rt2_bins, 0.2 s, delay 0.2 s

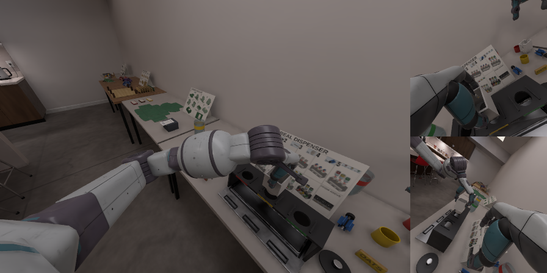R 578 -421 364, 13 22 -97, 49 83 26, 60, tips 21 3 153, 21 112 154, 8 55 93. L 620 -88 269, 12 -6 -99, -85 50 -14, 61, tips 22 -15 153, 30 -96 155, 6 -97 155. Base. Camera 197 35 683, 76 33 -56, 39 -92 0

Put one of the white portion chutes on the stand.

0 128 128 128 128 128 128 126 128 128 128 128 128 128 128 128 128 128 128 128 128 128 128 157 128 128 128 128 128 128 128 128 128 128 128 128
